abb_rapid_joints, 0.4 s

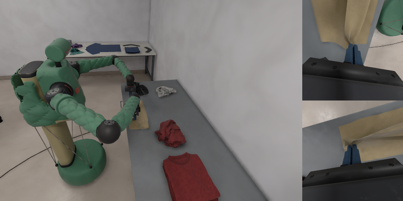R joints 102 53 -113 126 87 -75 72, 613 -210 894, 0 0 -100, -1 100 0, 2. L joints 81 48 -89 125 -98 89 -18, 610 138 894, 0 0 -100, -99 10 0, 2. Torso joints 629. Base. Camera 492 -1208 1814, 20 79 -58, 98 -21 5
T_ROB_R: MoveAbsJ [101.8,53.3,-112.7,126.2,87.3,-75.2,71.5], vmax, fine, tool0;
T_ROB_R: g_MoveTo 2.0;
T_ROB_L: MoveAbsJ [81.2,47.8,-88.6,125.4,-98.4,89.1,-18.2], vmax, fine, tool0;
T_ROB_L: g_MoveTo 2.2;
Set_torso [628.6];
Set_base [0.0,0.0,0.0];

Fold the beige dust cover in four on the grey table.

T_ROB_R: MoveAbsJ [107.2,52.5,-108.8,122.8,95.5,-80.3,67.8], vmax, fine, tool0;
T_ROB_R: g_MoveTo 0.0;
T_ROB_L: MoveAbsJ [86.6,47.4,-84.8,121.8,-91.0,93.4,-20.6], vmax, fine, tool0;
T_ROB_L: g_MoveTo 5.6;
